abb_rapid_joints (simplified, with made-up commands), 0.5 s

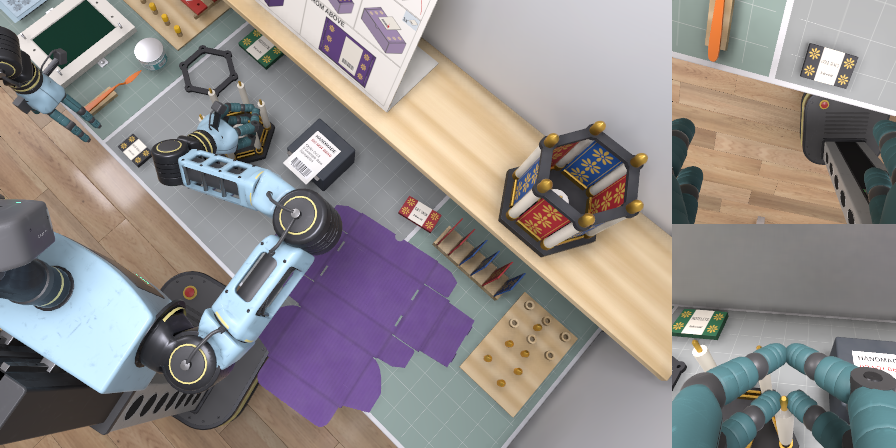R joints 104 15 -107 115 -140 93 22, 522 -14 180, 86 -12 -50, -13 -99 0, 0, tips 19 -5 131, 19 8 131, -19 9 131, -19 -9 131. L joints 12 92 7 133 -76 103 -45, 326 323 189, 0 0 -100, 0 -100 0, 112, tips 19 66 131, 19 -66 131, -19 -66 131, -19 66 131. Torso joints 632. Base. Camera 162 -431 1154, 24 14 -96, 50 -87 0
T_ROB_R: MoveAbsJ [103.8,15.3,-106.7,114.8,-140.4,93.2,21.7], v10, fine, tool0;
T_ROB_R: g_MoveTo 0.0;
T_ROB_R: Set_thumb [18.7,-5.0,130.8];
T_ROB_R: Set_index [18.6,8.1,130.7];
T_ROB_R: Set_middle [-18.6,8.9,131.2];
T_ROB_R: Set_ring [-18.6,-9.1,131.4];
T_ROB_L: MoveAbsJ [12.0,91.6,7.1,133.2,-75.5,102.7,-45.2], v10, fine, tool0;
T_ROB_L: g_MoveTo 111.7;
T_ROB_L: Set_thumb [18.6,66.1,131.1];
T_ROB_L: Set_index [18.6,-66.1,131.0];
T_ROB_L: Set_middle [-18.6,-66.1,131.0];
T_ROB_L: Set_ring [-18.6,66.1,131.0];
Set_torso [632.2];
Set_base [0.0,0.0,0.0];

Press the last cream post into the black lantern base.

T_ROB_R: MoveAbsJ [103.9,16.0,-106.7,115.3,-140.5,93.1,21.6], v10, fine, tool0;
T_ROB_R: Set_thumb [18.7,-2.7,129.9];
T_ROB_R: Set_index [18.6,4.9,129.5];
T_ROB_R: Set_middle [-18.6,2.9,129.5];
T_ROB_R: Set_ring [-18.6,-3.4,129.2];
Set_base [-0.1,0.1,0.0];
